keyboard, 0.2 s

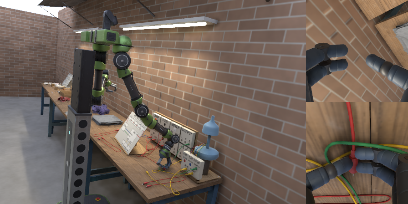R 193 802 1610, 9 98 -15, 85 0 52, 2, tips 0 -14 126, 12 5 130, -12 5 131. L -354 388 2359, 64 66 39, -77 55 33, 24, tips 0 21 130, 12 -20 131, -12 -20 131. Base. Camera 808, 2 19 98, 99 -13 0

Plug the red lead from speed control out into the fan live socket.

R> d6 r11 s10 x2 thumb 0 -4 5 index 0 4 4 middle 0 3 4
